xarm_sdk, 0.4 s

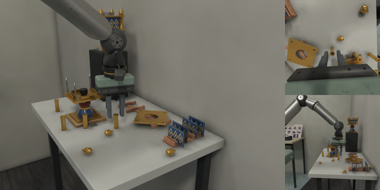R 575 51 52, 0 0 -100, -97 26 0, 28. Base. Camera 230 -583 357, 55 77 -32, 82 -57 1
arm.set_servo_cartesian([574.7, 50.8, 52.2, 179.9, -0.1, -105.1])
arm.set_gripper_position(218)
base.move(0.0, 0.0, 0.0)

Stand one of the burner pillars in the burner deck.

arm.set_servo_cartesian([574.8, 50.7, 35.7, 180.0, -0.1, -105.2])
base.move(-0.2, 0.0, 0.0)
